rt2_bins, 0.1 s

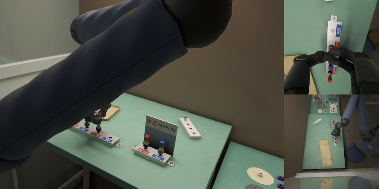R 379 -568 69, 0 -1 -100, -69 72 -1, 0, tips 0 -5 154, 15 3 156, -15 3 157. Base. Camera -394 -479 501, 88 -30 -37, -28 -95 9

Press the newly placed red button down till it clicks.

0 128 128 131 128 128 128 255 128 128 128 128 128 128 128 128 128 128 128 128
